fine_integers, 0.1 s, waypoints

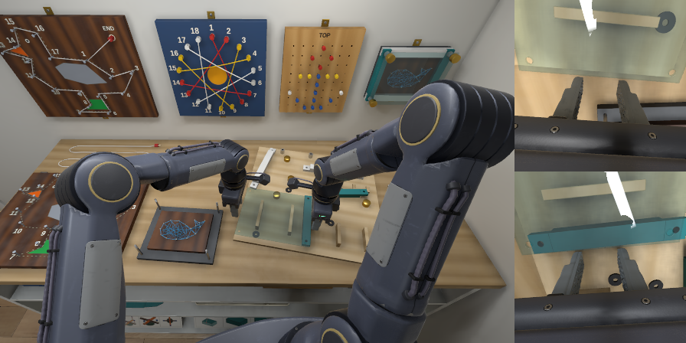R 392 -311 44, 1 0 -100, 89 -46 0, 40. L 506 -91 42, -1 0 -100, -89 46 1, 40. Base. Head -16 47. Camera 50 -24 703, 65 -19 -73, -28 -96 0
39226,-31086,4405,26858,16285,95,4035,50633,-9117,4245,16306,-26791,-62,4035,0,0,0,-2868,8220

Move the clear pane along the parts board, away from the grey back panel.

39587,-30567,4205,26873,16308,33,4035,50464,-9692,4245,16359,-26845,-34,4035,29,-4,-8,-2868,8220
